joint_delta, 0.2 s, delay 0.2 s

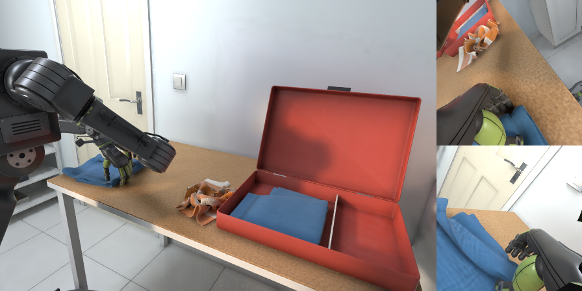R joints 44 29 -78 102 2 -48 61, 487 10 39, 28 17 -95, 82 46 33, 50, tips 15 14 124, 21 79 126, 4 79 126, -13 80 121, -27 82 109. L joints 48 21 -82 106 49 -63 2, 325 -52 19, -2 13 -99, -18 98 13, 52, tips 15 -13 124, 21 -80 125, 4 -81 125, -13 -81 122, -28 -83 109. Torso joints 469. Base. Camera -293 -843 501, 84 44 -33, 48 -88 4

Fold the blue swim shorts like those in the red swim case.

R476478528473437496535499t500500500i500500500m500499500r500500500l500500500 L499498498496498498501504t500501500i500493500r500501500l500500500 B500500500
